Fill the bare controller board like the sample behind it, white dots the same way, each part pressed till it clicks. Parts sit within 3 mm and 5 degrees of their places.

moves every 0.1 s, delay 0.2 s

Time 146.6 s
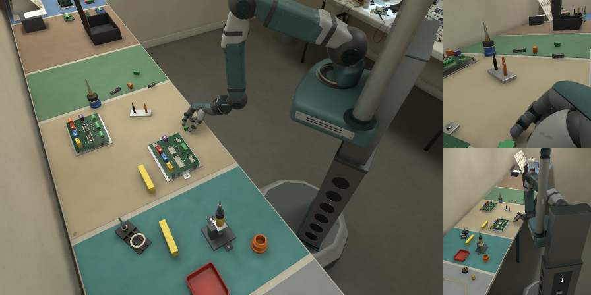C548 R466714463442568455439500579015t515525624i515569626m506543574e516592466

R501480502500500494500
R502479504499500484500
R503482505499499474500
R504486506498498468500
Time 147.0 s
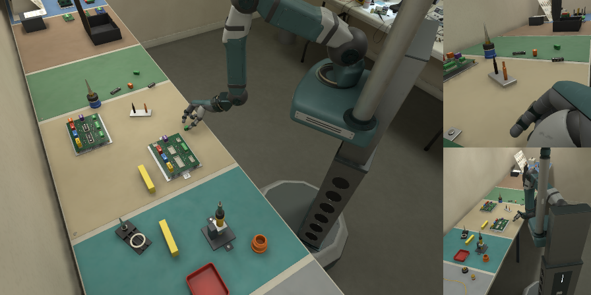C548 R466709464445570455439502579016t515525624i515569626m506544574e519586466

R504488508498498466500
R503489509497497465500
R503490508496497466500
R503491508496497469500
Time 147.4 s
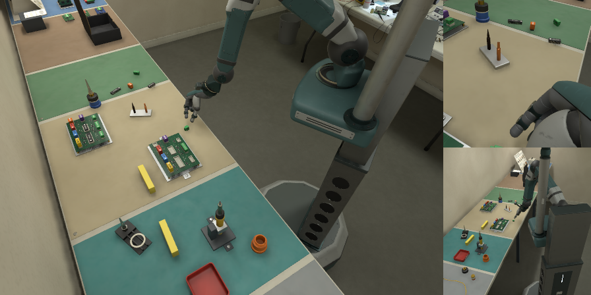C548 R469703466479585452444530577016t515525624i515569626m506544574e529569465

R503493507496498475500
R502495505497499483500
R502498502498499490500
hold
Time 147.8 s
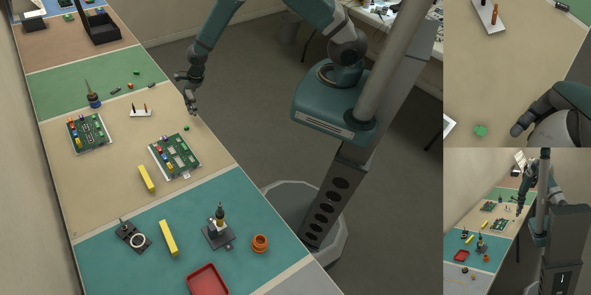C548 R472699469518583447461556573016t515525624i515569626m506544574e529569467

hold
hold
R499502499501500504500
R499503498502500509500
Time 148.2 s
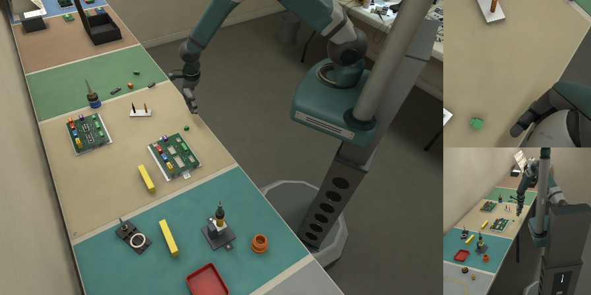C548 R473699469526580446465560572016t515525624i515569626m506544574e528571468

R498505495503500518500
R497508493504500525500
R497510493505500530500
R496511493505500534500
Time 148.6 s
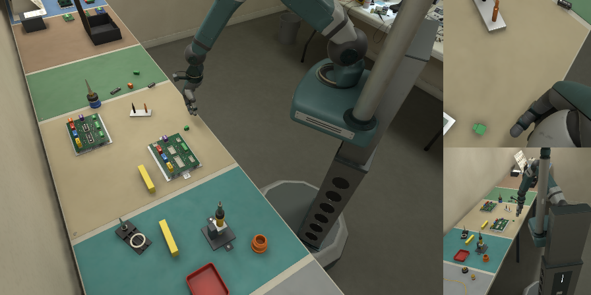C548 R472700468514584448457553573016t515525624i515569626m506544574e529569467

R496511492505499535500
R497512492504499533500
R497515493503500527500
R498519495501500521500
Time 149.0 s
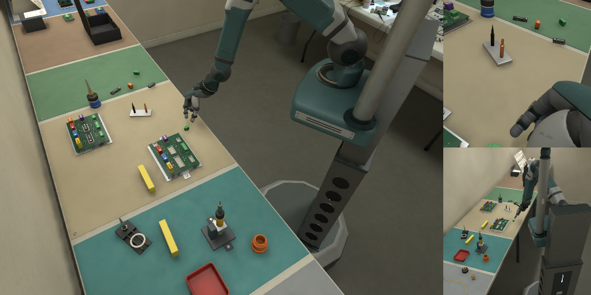C548 R468705465474585454439522576016t515525624i515569626m506544574e527571465

R499519497501500512500
R500516499
R500509500
hold
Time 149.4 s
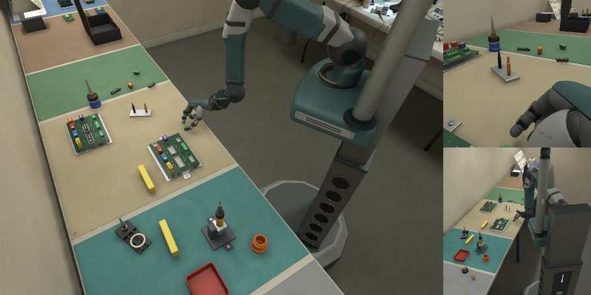C548 R466712463450575457435500576016t515525624i515569626m506544574e518586465

hold
hold
Rt500505500i500494500
hold
Ri500493500
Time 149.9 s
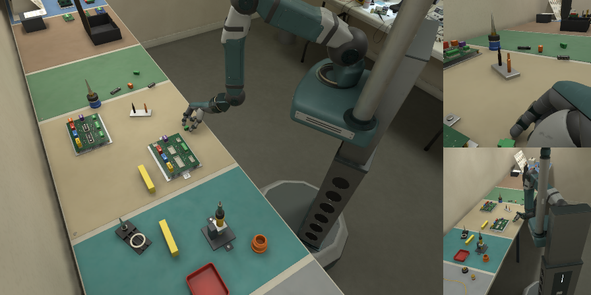C548 R466714463450575457435500576015t515526624i515569626m506544574e517589465

Rt500504500i500493500
Ri501493500
Rt500504500i501493499
Rt500504500i501493499
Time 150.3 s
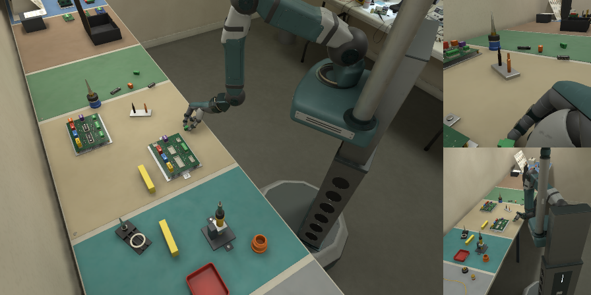C548 R466714463450575457435500576005t515531624i516560626m506544575e517589465

Rt500505499i500494498m500500499
Rt501511497i502489496m501500497
Rt502516494i503484493
R500496500m500500497
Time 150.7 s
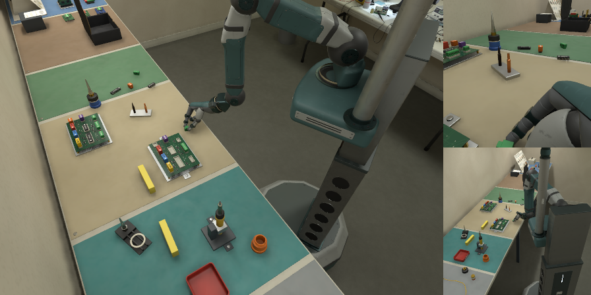C548 R466714463450575457435500576003t515532625i516556626m506544574e517589465

R500489500t501517495i502483494m500500497
R500483500503498497500i502484494m500500497
R500483500508493492500m500500497
R498486499512488488500
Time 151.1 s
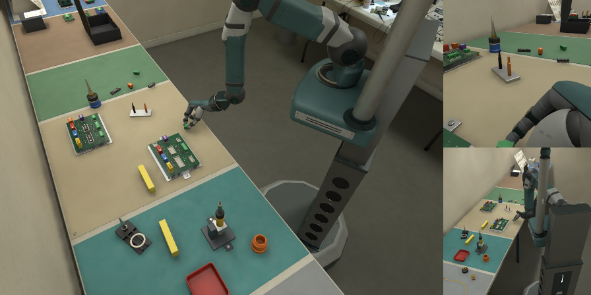C548 R466711463450575457434500575002t515533624i516556626m506544570e518587465

R498492499515484486500t502516494m500500497
R498496499516482487500
R498498498516481488500m500500497
R499499498516480490500
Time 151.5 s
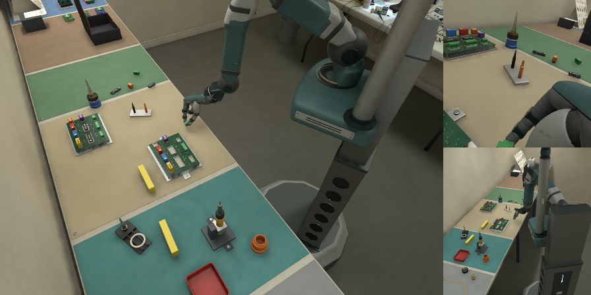C548 R467707463472589465421499562001t515533624i516556626m506544567e524576464

R499499498516479492500m500500497
R499499498516478494500
R499499498516478495500
R501499498516477496500
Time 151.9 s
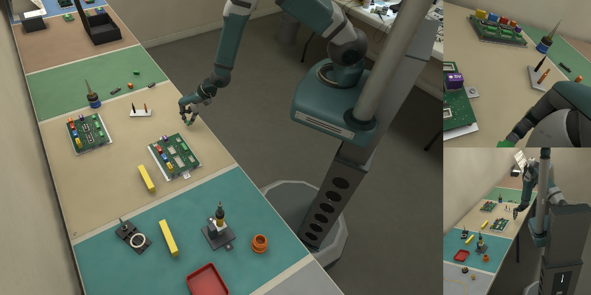C548 R467707463493598483406500535002t515533624i516556626m506544564e526572463

R501499497516477498500
R501500497516477500500
R502501497516478501500
R503501497516478502500
